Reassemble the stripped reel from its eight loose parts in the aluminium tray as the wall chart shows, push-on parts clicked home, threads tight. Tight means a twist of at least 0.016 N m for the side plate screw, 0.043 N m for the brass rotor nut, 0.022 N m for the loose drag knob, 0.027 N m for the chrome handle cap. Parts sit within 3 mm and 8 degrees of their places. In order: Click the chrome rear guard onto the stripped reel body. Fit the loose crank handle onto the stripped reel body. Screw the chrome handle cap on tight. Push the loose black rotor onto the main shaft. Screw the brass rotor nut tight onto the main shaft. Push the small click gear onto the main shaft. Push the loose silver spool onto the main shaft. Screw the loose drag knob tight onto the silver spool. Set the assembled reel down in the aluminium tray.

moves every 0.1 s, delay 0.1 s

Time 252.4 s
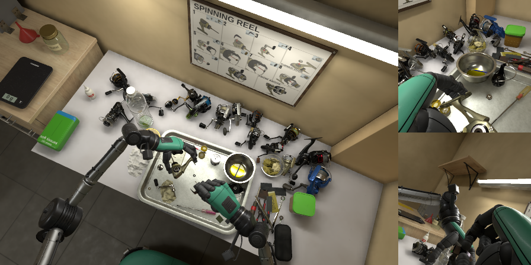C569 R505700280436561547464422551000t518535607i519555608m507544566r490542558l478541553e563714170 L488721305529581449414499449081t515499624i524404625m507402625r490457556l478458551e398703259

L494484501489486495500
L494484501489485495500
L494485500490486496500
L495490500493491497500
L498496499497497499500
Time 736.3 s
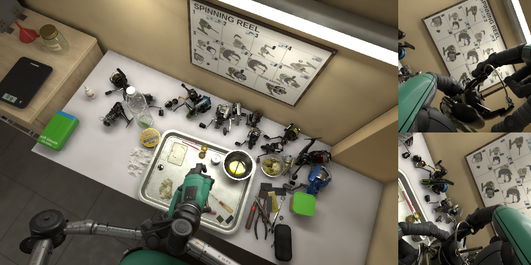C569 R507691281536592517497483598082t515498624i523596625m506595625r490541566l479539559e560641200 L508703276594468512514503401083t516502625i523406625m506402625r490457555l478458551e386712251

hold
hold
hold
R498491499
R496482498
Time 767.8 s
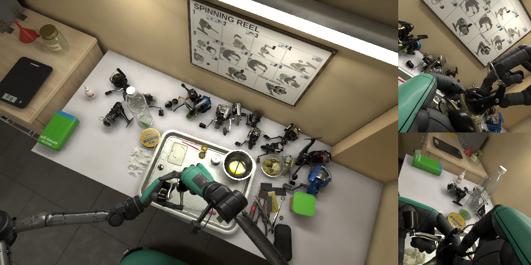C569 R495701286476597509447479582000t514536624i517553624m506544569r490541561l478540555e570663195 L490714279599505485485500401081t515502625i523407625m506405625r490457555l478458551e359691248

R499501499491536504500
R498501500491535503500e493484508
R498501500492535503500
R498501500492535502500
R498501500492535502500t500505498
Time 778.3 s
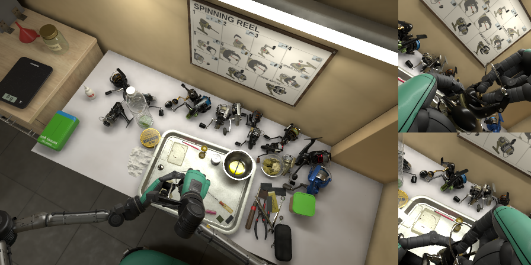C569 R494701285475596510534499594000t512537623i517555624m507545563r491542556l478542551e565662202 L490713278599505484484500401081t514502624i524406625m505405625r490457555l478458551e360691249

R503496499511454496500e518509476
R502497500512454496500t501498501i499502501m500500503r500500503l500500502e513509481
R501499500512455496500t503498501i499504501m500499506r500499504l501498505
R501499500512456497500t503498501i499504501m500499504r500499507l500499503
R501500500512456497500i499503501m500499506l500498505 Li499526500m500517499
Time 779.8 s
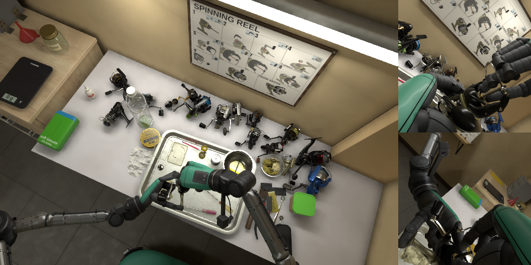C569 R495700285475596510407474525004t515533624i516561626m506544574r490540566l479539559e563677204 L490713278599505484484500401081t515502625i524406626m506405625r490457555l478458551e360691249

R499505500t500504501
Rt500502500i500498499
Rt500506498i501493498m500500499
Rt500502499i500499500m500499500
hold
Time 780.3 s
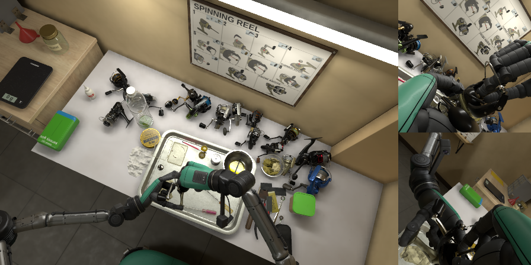C569 R495701285475596510407474525000t515537624i516555625m506544574r490540566l479539559e563676204 L490713278599505484484500401081t515502625i523406626m506405625r490457555l478458551e360691249

Rt501506498i501496498m500500499r500500499l500500499
Ri501494497m500500497r500500497l500500497
Rt501507498i501494498
Ri500496499m500500497r500500497
Rt501507498m500500497r500500497l501501498
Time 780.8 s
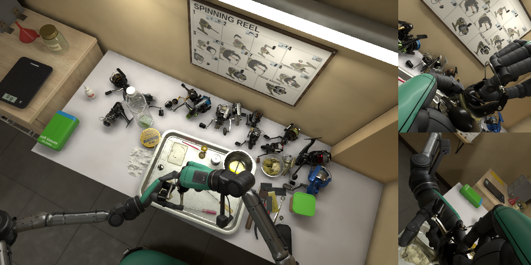C569 R495701285475596510407474525000t515538623i517553624m506543572r490540563l478539557e563676204 L490713278599505484484500401081t515502625i523406626m506405625r490457555l478458551e360691249

Rt501508498i501494498m500500497l501501498
Rt501509497i501493497m500500497r500501498l501501498
Rt501510497i502492497m500500497r499501498l500500498
R499501500499503500500i501492497m500500497r499501497l500500498
R499501500498509501500i501493497m500500497l500500498
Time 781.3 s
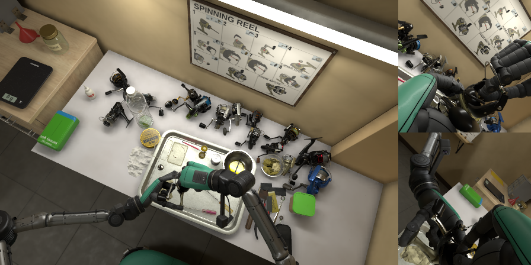C569 R495701285475596509407474525000t515539624i517553624m506543567r490541559l479540554e564676203 L490713278599505484484500401081t515502625i523406626m506405625r490457555l478458551e360691249

R500501499496513501500t501509497r500501498l500501498
R500500499496515502500t501508498i501495498m500501498r500501498
R500500500496515502500m500501498l500501499
R499501500496515502500t502509497i501493498r500501499
R499501500497512501500i501494498
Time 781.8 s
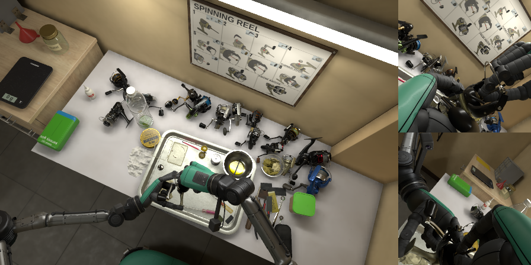C569 R495701285475596509416474547000t514539624i517553624m506545564r490542556l478542551e567675199 L490713278599505484484500401081t515502625i523406626m506405625r490457555l478458551e360691249

Rt503507498i501495499
R499500500500502500500t503505499i501497499
R499501500500501500500t503503499i500498499m500500501r500500501l501500501
Rt502503499i499500499m500500503r500499502l501499502
R500501499t502502499i499501500m500499504r500499503l501499503
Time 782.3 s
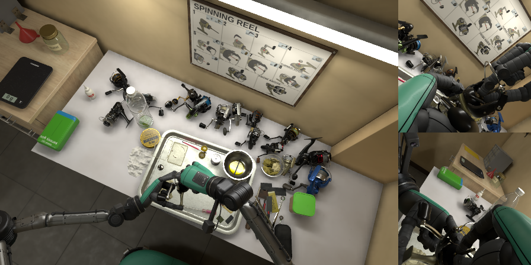C569 R495701285475596509420474555000t515538624i517553624m506545564r490543557l478542552e568674199 L490713278599505484484500401081t515502625i523406626m506405625r490457555l478458551e359691249

R500501499500501500500t502504499i500499500m500499504r500499503
R499501499498506501500t502506498i500496499m500500502
R499501500497511501500i501495499e504492495
R499501500497514501500
R499500500497515501500t502507499
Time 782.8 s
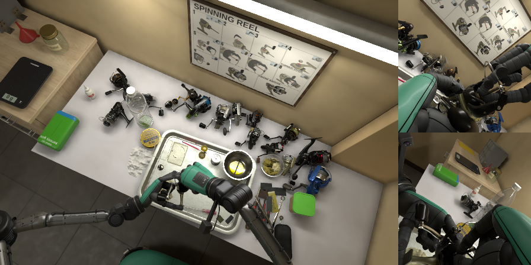C569 R495701285475596509426475563000t515538624i517553625m506544568r490541560l479541554e569672197 L490713278599505484484500401081t515502625i523406626m505405625r490457555l478458551e359691249

R499501499496515501500t503508498i501495498m500500499r500500499l500500499
R499501499496514501500m500500497r500501498l500500498
R499501500498509501500t503506498i500497499
Rt503504499i500499500m500500499
Rt503503499m500500501r500500501l500500501
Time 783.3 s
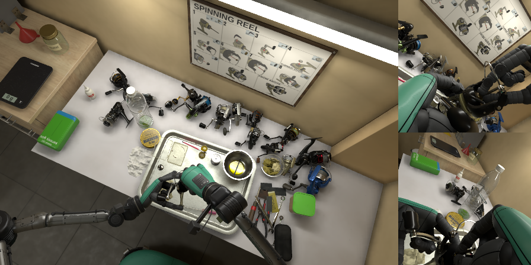C569 R495701286475596509442477578000t515538624i517553625m506544565r490542558l478541553e570669195 L489713278599505485485500401081t515502625i523406626m505405625r490457555l478458551e359691248

Rt502502500i499500500m500500503r500499502l500500502
Rm500500503r500499503l501499503
Rt502506499i500497499m500499503r500499503
R499502499t503510497i501493498m500500501r500500501
Rt503508497i501495498
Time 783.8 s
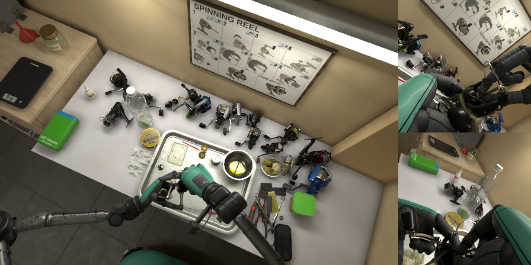C569 R495701286475596509442477578000t514538624i516553625m506544569r490541562l479540556e570669195 L490713278599505485485500401081t515502625i523406626m505405625r490457555l478458551e359691248

R498503499t503510497i501494498m500500499r500500499l500501499
R498503500499500500500t503511497i501493497m500500499r500500498
Rt503512496i501492497m500500498l500501498
Rt504513496i502490497r499501498
R499502499t505514495i502490496m500500498
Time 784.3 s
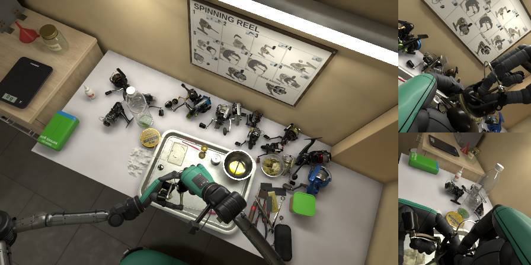C569 R495701286475596509442478578000t514539624i517553625m506544567r490541560l479541554e570669196 L489714279599505485485499401081t515502625i523406625m505405625r490457555l478458551e359691248

Rt505515495i502488495m500500498r500501498l500500499
R499502499500502500500
R499502500498509501500t505517494i502487495m500501498r500501498l500501498
R498503500496516501500
R498503499494520502500
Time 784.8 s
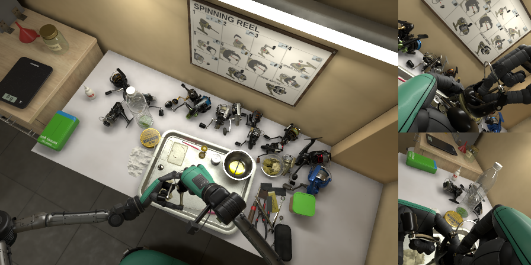C569 R495701286475596509448479583000t514539624i517552625m507545565r490543557l478541552e570668195 L489714279599505485485499401081t515502625i523406625m505405625r490457555l478458551e359691248

R498503499494521502500e500489500
R499503500496514501500
Rt508517493i502487494m500500499r500500499l500500499
Lt502457496
hold
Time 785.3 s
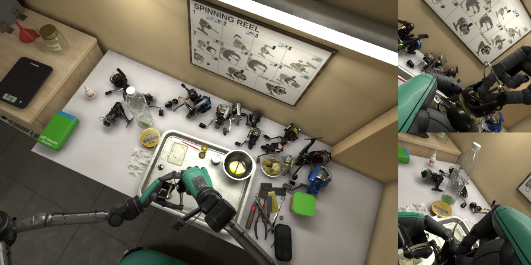C569 R494701286475596509468483593000t512539624i517551625m507545564r490543556l478542551e570665195 L489714278599505485485499401081t515502625i522406625m505405625r490457555l478458551e359691248

hold
R499502499498509501500t509518493i502489495m500500499
R499502499496517502500
R498503499494521502500
R498503500494520501500
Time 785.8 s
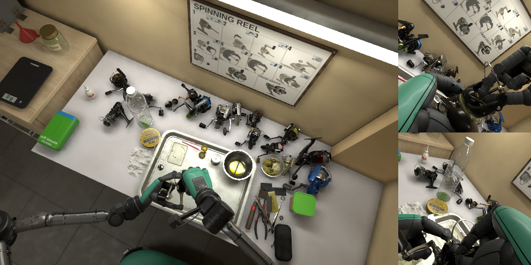C569 R495701286475596509482486597000t513539624i517551624m507545563r490543556l478542551e569664196 L489714279599505485485499401081t514502625i522406625m505405625r490457555l478458551e359691248

R499503500496514501500
Rt499514495i502488495
R500502500
hold
Lt505457496
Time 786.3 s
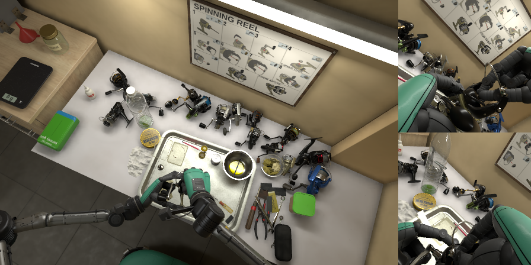C569 R494702286474596508498491600000t519543623i517549624m507545562r490543556l478542551e568663198 L490714278599506484484499401081t513502624i522406626m505405625r490457555l478458551e360691249

Rt498511496i502491496m500500501l500500501
R501501499t497502499i500499499m500500504r500499502l500500503
Rt496492501i499509501m500500506r500498507l500499505
R502500499t496488501i498512501m500499507r500498505l501498504
R501500499t495488501i498513502m500499507l501499503
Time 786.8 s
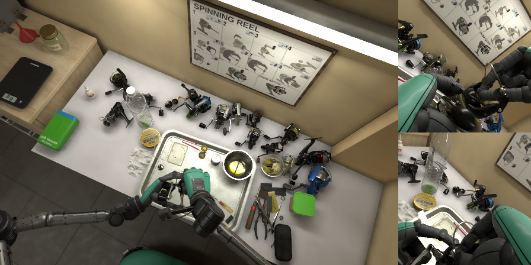C569 R494701285474596508498491600000t518540623i517554624m507545565r490541560l478541555e568663197 L490714278599506484484499401081t513502624i522406626m505405625r490457555l478458551e360691249

R501499499t496491501i499506501m499499506r500500502
R501498499502494499500t497493501m499500505l500500502
R501498499504485498500t499498501m499500506r500500502
R501498500506477498500t501502500m500500506r500500502l500500502
R501497500507474498500i500501501m500500501r500500502e504504494
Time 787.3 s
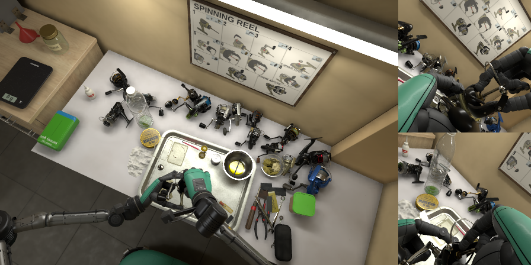C569 R495701285475597508485488598009t513529625i515562625m506544575r490541564l478540558e570664196 L490713278599505484484500401081t515502625i523406626m506405625r490457555l478458551e360691249

R501497500507473498500r500500502
R501498500507473498500i500499500l501499501
R500499500507473498500m500500499 Lt505457496m499518498
R500500500507473498500
R500500499507472498500
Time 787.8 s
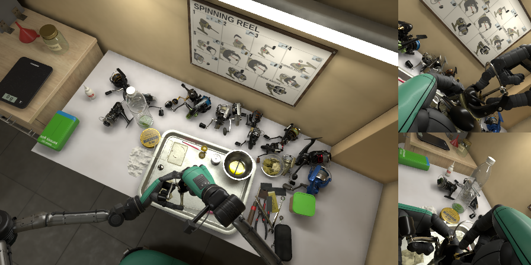C569 R495700285475597509442478579006t515531625i516562626m506544575r490541566l479539559e570669195 L490713278599505484484500401081t516502625i523406626m506405625r490457555l478458551e360691249

R500500500507472498500
R500499500508472498500
R500499500508472497500e489507514
R500500499506477498500 Lt502456496
hold
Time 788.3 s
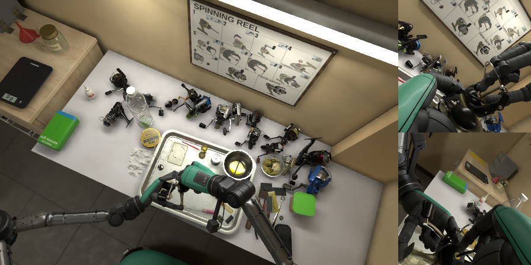C569 R496700285475596509412474540006t515531625i516562626m506544575r490540566l479539559e565674201 L490713278599506484484500401081t517502625i523406626m506405625r490457555l478458551e360691249

hold
R500499500
hold
R500500500 Lt501456496
R500502500500499500500
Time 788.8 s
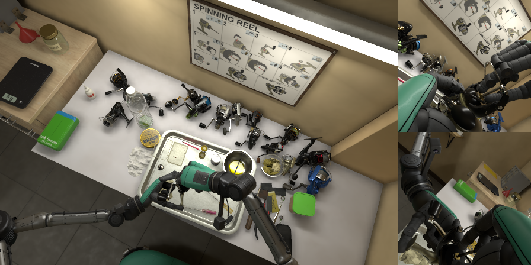C569 R495700285475596508410473534006t515531625i516562626m506544575r490540566l479539559e565675202 L490713278599505484484500401081t517502625i523406626m506405625r490457555l478458551e360691249

R500504500499498501500
R499505500498497501500
R499505500498497501500
hold
hold
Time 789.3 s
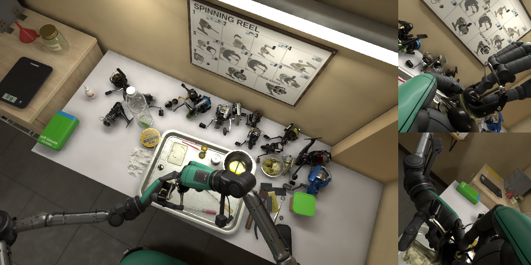C569 R495702285473596506409472531006t515531625i516561626m506544575r490540566l479539559e564676203 L490714278599505484484500401081t515502625i523406626m505405625r490457555l478458551e360691249

Ri500501500
Rt500503500i500498500
Rt501506499i501495499m500500499r500500499
Rt501509497i501491497m500500497r500500497l500500497
Rt501508498i501492498
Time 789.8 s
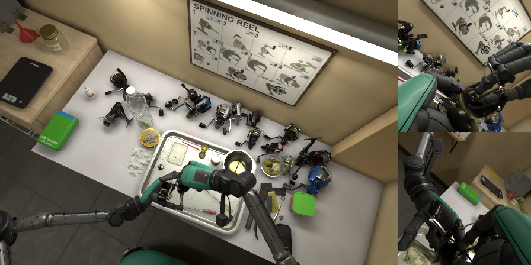C569 R495702285473596506409472531004t515533625i516559625m506544574r490540565l479539559e564676203 L490713278599505484484500401081t514502625i523406626m505405625r490457555l478458551e360691248

Rm500500497r500500497
Rm500500497r500500497l500500498
Ri501496499m500500497l501501498
Rt500504499m500500497r500500497l501501498
Rm500500497r500501498l500501498
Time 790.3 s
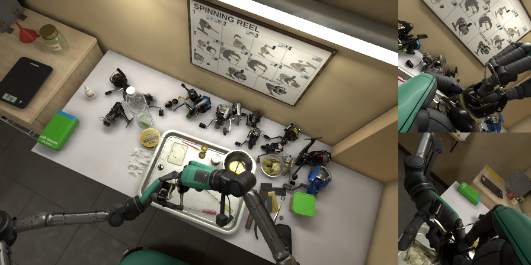C569 R495702285473596506409472531000t515537624i516556624m506544569r490540561l479540555e564676203 L490713278599505484484500401081t514502624i523406626m505405625r490457555l478458551e360691249

Rt500505499i500496499m500500497
hold
R499502500499502500500
R499503500496513501500
R499503499493526501500 Lt505457496
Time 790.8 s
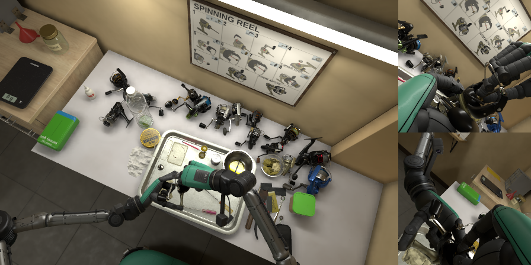C569 R495702285473596505410473534000t515538624i516555625m506544566r490541559l478541553e564676202 L490713278599505484484500401081t514502624i523406626m505405625r490457555l478458551e360691249

R499503498491534502500e515486482
R499502499490535502500
R499502499490535502500
R498502499491532502500t502504499r499501499
R499502499495521501500
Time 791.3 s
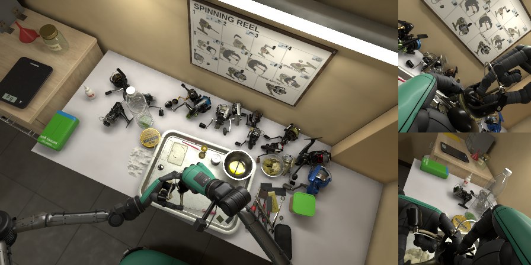C569 R495702286473596505444480580000t514538624i516555624m506544566r490541559l478541553e570668195 L490714278599505484484499401081t514502624i522406626m505405625r490457555l478458551e360691249

R499502499498509501500
Rt503504499m500500499l500500499
hold
Rt504504499r500500499
R499503499497507500500
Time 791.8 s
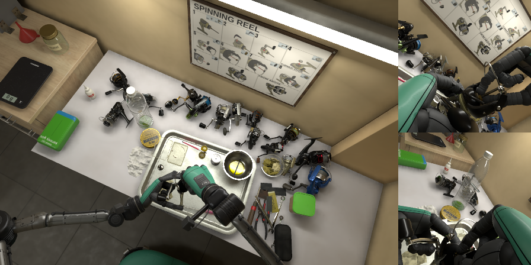C569 R495702286472596506455482587000t514538624i516554624m506544565r490542558l478541553e570667195 L490713278599505484484500401081t514502624i522406626m505405625r490457555l478458551e360691249

R499503499494519501500e498488502
R498503499492529501500
R498502499491532501500
R498502499493525501500
R499503499496513500500
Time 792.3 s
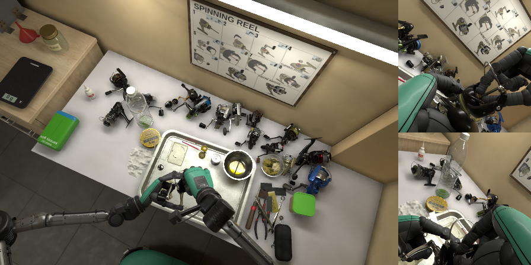C569 R495702286472596505491492599000t515537624i516554624m506544565r490542558l478541552e569661197 L489713278599505484484500401081t515502625i522406626m505405625r490457555l478458551e360691248

R499503499499504500500
hold
hold
R498503499496512500500
R498503499493523501500e491492512
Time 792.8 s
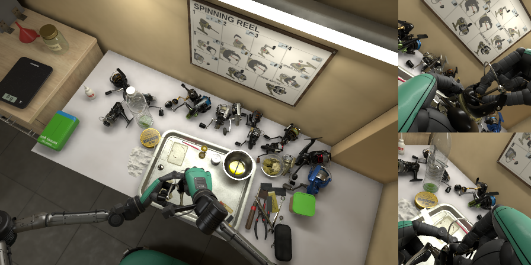C569 R495702286473596505498494600000t515537624i516554624m506544565r490542558l478541552e568660198 L490713278599505484484500401081t515502625i522406626m505405625r490457555l478458551e360691248

R498503499492530501500
R498503500492529501500
R499502500495519501500
R499503499498508500500
hold
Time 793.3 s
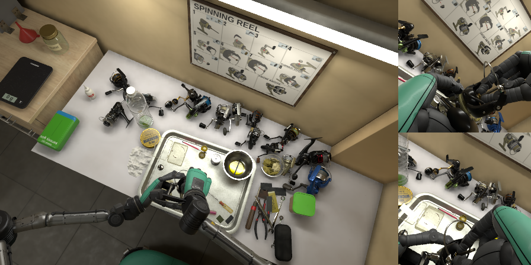C569 R495702286472596506537505593000t515537624i516554624m506544565r490542558l478541552e563657203 L489714279599505485485499401081t515502625i522406626m505405625r490457555l478458551e359692249

hold
R499503499499500500500
hold
hold
R499500499t501503499i500499499
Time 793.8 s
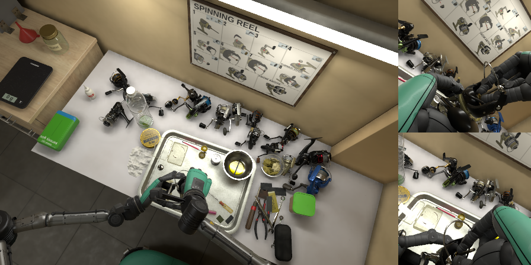C569 R495702286473596505538506592000t515537624i516554624m506544565r490542558l478541552e563657204 L490714278599505484484499401081t515502625i522406626m505405625r490457555l478458551e359692249

R500497499501497500500t500501500i500501500
R500497499505482499500t500499500e509502489
R500499499509466498500t501498500i500501500
R500500499511457498500t501498500i500502500 Lt502456496
R501500499512455499500
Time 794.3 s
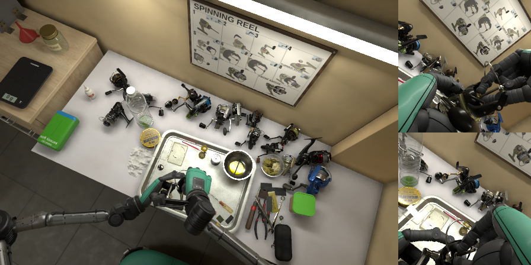C569 R495701285473596504509498600000t515535624i516556624m506544565r490542558l478541552e568660198 L490713278599505484484500401081t515502625i523406626m505405625r490457555l478458551e360691249

R500499500513455499500t500499500
R500499500513455499500
R499499500513456499500
R500499500512457499500m500500502r500499502l500500501e492528511
R499502500509468499500t500499500i499502501r500500502
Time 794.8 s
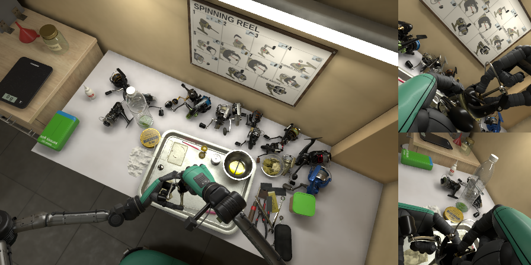C569 R495701285473596505437479575001t515534624i516557624m506544565r490542558l478541552e569671197 L490713278599505484484500401081t515502625i523406626m505405625r490457555l478458551e360691249

R499505500505484500500t500500501i499503501m500499508r500498507l501498506
R498505500t500501500i499502500m500500508r500499507l501498506
Rt500506499i500497499m500500504r500499504l501499504
Rt500509497i501493498m500500497r500501498l501501498
Rm500500497r500500497
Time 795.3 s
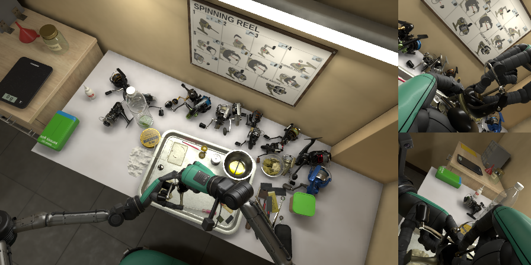C569 R495702285472596505423475559000t515536624i516557624m506544573r490540565l479539559e567674199 L489714279599506485485500401081t514502624i523406626m505405625r490457555l478458551e359691249

Rt500505498i500497499m500500497r500500497
Rm500500497r500500497l500500498
R500502499496512500500l500500498
R500502499492529501500m500500497r500501498l500501498
R499502499489540501500r500501498
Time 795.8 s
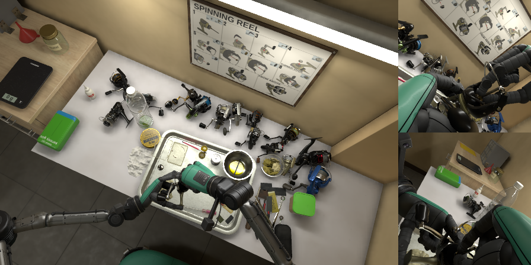C569 R495702285473596505429477567000t515538623i516555624m506544568r490540560l479540554e569672197 L490714279599505485485499401081t514502624i523406626m505405625r490457555l478458551e360691249

R499502499488543502500
R499502499488544502500 Lt505457496
R499502500488544502500t502504500m500501499r500501499
R499502500489543501500e489483515
R499502500489543501500
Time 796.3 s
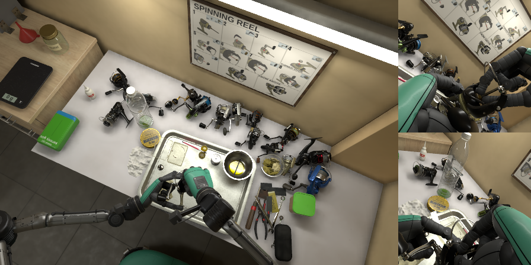C569 R495702286472596504494494600000t513537623i516555624m506544566r490542558l479541553e568663198 L490714278599505484484499401081t514502625i522406626m505405625r490457555l478458551e359691249

R499502500492532500500t504504499
R499502500496516500500
R500500499t501502500i500499500
R501497499t499500500i500501500
R501496499504485499500t499499500
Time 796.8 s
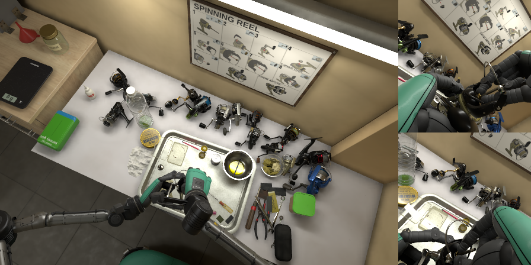C569 R495702285472596505529504596000t514537624i516556624m507545565r490542558l479541553e565660202 L490713278599505484484499401081t515502625i522406626m505405625r490457555l478458551e360691249

R500498500510464498500t500499500i500501500e514509482
R501499500514452498500
R502499500514453498500
R501500500513455499500
R500500500513456499500
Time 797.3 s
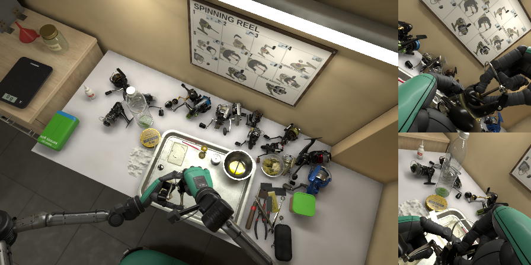C569 R495701285474596504467487593000t513536624i516557624m507545565r490542558l479541553e570667196 L490713278599505484484500401081t516502625i523406626m505405625r490457555l478458551e360691249

R499499501513456499500e493532508
R499500500511464499500e488535512
R499504500506480499500i500499500
R499506500t502500500i500501501m500499509r500498508l500498506
R498504499500499500500t502504499i500501500m500499508r500498507
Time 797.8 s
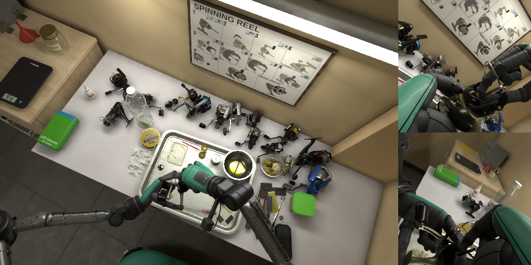C569 R495702285473596505423475559000t514536624i516556624m507545566r490542558l479541553e566678199 L490714279599506484484500401081t515502625i523406626m505405625r490457555l478458551e360691248

R499503499t502507498i500498499m500499504r500499503l500500503
Ri500497499m500500497r500500497l501501498
R499502500498508500500r500500497
R499502500493524501500m500500497r500500497l501501498
R499501499490537501500m500500497l500500498
